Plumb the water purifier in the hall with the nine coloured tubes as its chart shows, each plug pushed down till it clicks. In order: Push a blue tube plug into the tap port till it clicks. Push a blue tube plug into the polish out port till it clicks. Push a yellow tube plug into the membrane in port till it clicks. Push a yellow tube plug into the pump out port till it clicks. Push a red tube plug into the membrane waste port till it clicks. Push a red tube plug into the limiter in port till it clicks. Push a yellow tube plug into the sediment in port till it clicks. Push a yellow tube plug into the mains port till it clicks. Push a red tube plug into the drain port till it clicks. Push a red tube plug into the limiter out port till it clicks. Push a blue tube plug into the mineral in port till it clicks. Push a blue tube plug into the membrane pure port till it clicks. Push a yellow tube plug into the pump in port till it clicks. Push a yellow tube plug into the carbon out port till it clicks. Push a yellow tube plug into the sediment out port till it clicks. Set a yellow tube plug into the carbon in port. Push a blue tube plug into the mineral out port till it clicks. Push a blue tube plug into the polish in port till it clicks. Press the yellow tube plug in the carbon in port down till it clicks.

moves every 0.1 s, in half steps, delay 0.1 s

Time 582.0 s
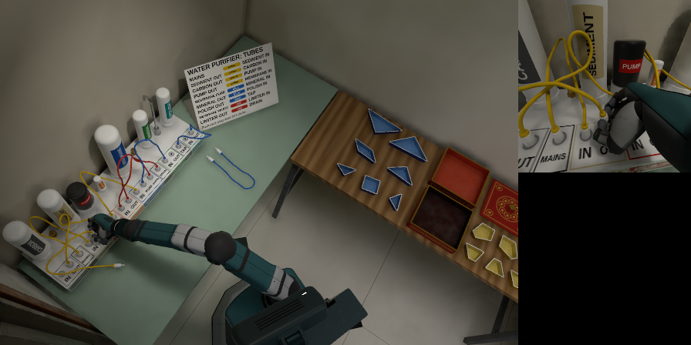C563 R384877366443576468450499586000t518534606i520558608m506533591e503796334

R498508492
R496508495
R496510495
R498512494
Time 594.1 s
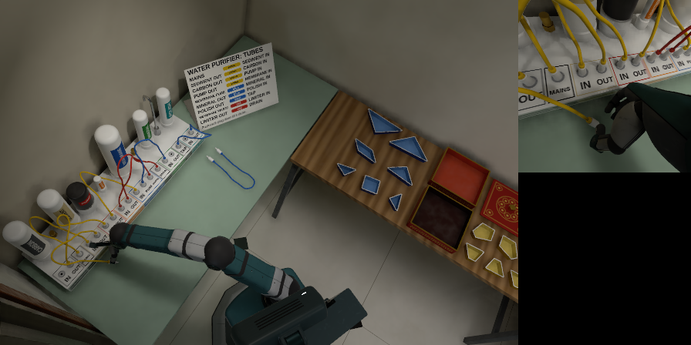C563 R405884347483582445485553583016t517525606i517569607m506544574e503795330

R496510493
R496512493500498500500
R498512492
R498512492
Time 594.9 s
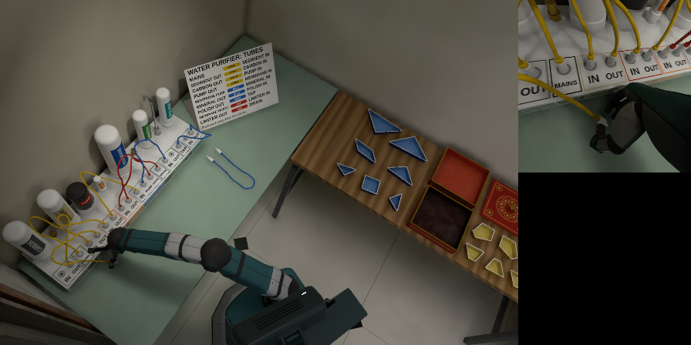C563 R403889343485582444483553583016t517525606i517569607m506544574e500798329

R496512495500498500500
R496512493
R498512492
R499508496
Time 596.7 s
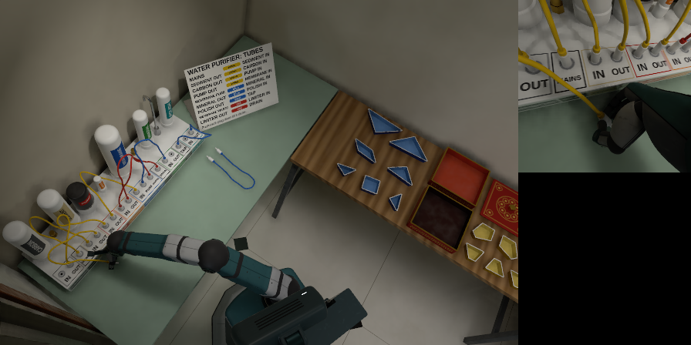C563 R403892342485582444482553583003t518534605i518559607m506544572e499800329

Rt501513495i503485492m500500497
Rt500508498i502489495m500500497
Rt500504499i502492496m500500497
Ri501492495m500500497
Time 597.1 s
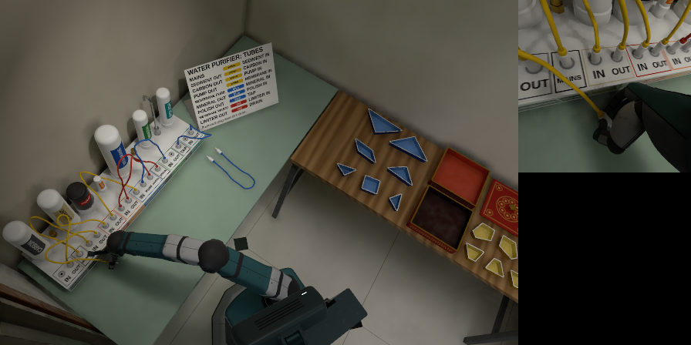C563 R403892342485582444482553583002t518535605i519558608m506544569e499800329

Rt500505498m500500497
Rm500500497
hold
Rm500501497
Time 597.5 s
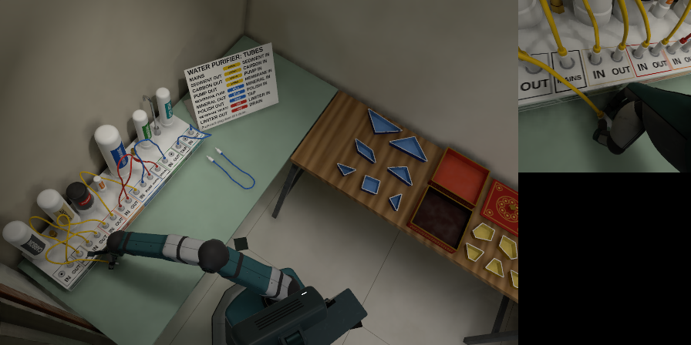C563 R403892342485582444482553583002t518534606i518558608m506544565e499800329

hold
hold
R502494499
R503486497
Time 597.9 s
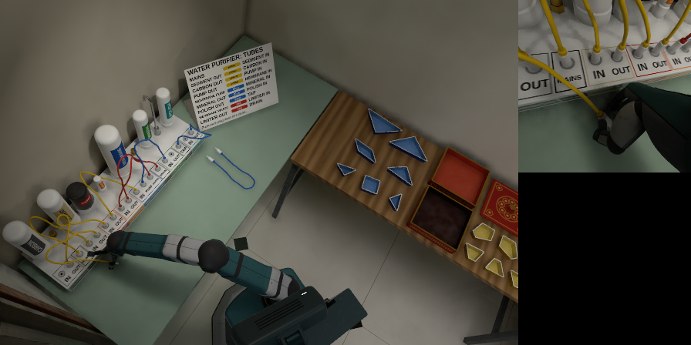C563 R403892342485582444482553583003t518534606i518558608m506545563e499800329

R507478496
R510472493500498500500
R514466490
R518466489500498500500
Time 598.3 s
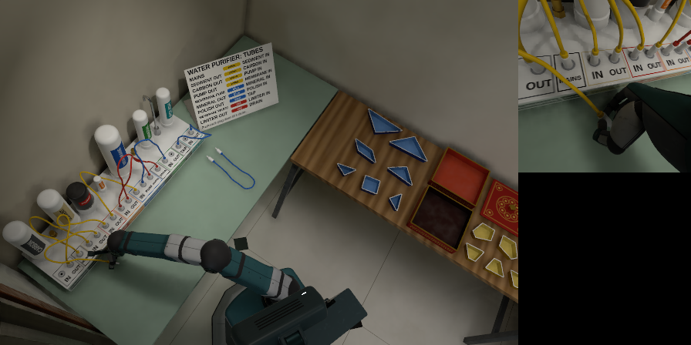C563 R404888341485582444482553583003t518534606i518558608m506545563e501797328

R512478492
R505492496
hold
hold
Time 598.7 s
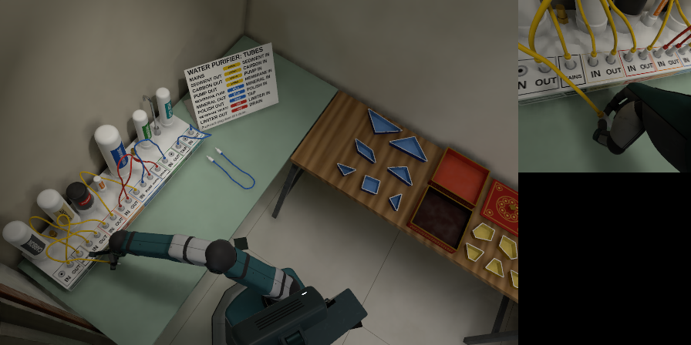C563 R406883339486582444481553583003t518534606i518558608m506545563e504794327

Rm499496502
Rm499499506
Rm499499506
Rm500499506
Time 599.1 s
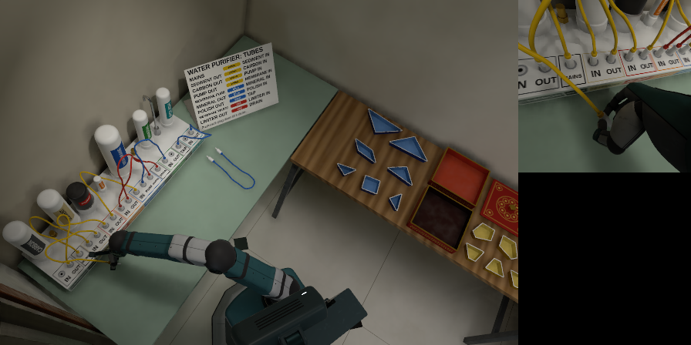C563 R406884339486582444481553583002t518534606i518558608m506542565e504794327

Rm500498504
Ri502491495m500497504
Rm500497504
hold
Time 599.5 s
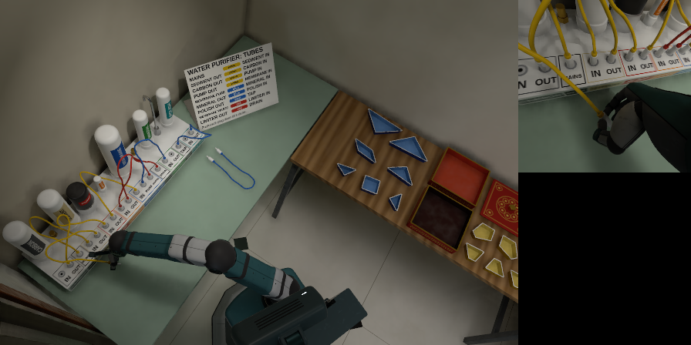C563 R406884339486582444481553583000t518534606i518558608m506540572e504794327

hold
Rm500498504
hold
Rm500498504
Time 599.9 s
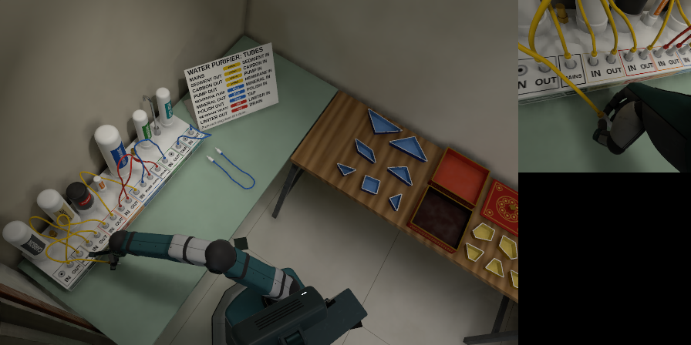C563 R406884339486582444481553583000t518534606i519558608m506537576e504794327

Rm500498504
Rm500498504
Rm500498504
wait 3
Rm500500506
hold
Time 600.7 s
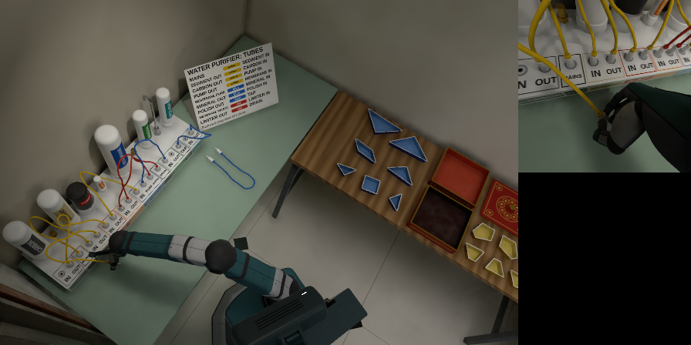C563 R406884339486582444481553583000t518534606i519558608m506534583e504794327

Rm500500506
Rm500502507
Rm500503508
Rm500504509
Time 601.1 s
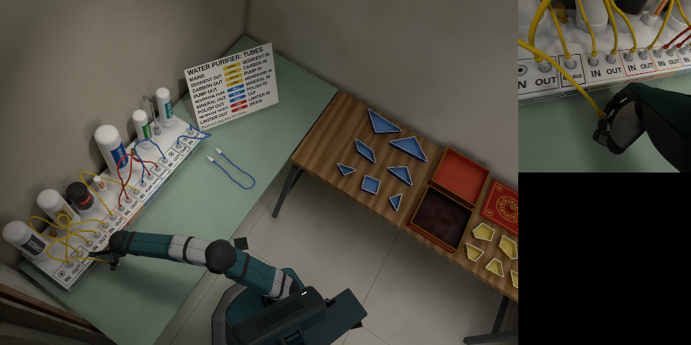C563 R406884339486582444481553583000t518534606i519559609m506533589e504794327

hold
hold
Rm500498496
Rm499496492
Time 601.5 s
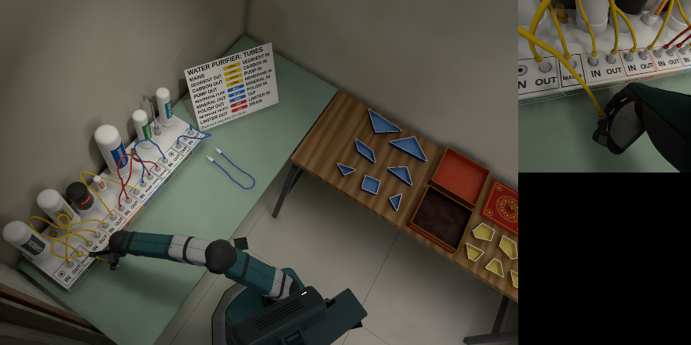C563 R406884339486582444481553583000t518533606i519558609m506535595e504794327

Rm499495490
Rm499498496
Rm500501502
Rm501502505
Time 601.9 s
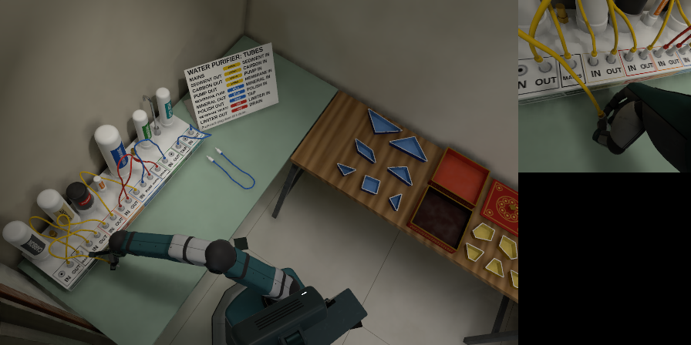C563 R406884339486582444481553583000t518533606i519558609m505531586e504794327

R498492494502498506500
R494478481504492513500
R489466470506486521500
R487464468507486525500
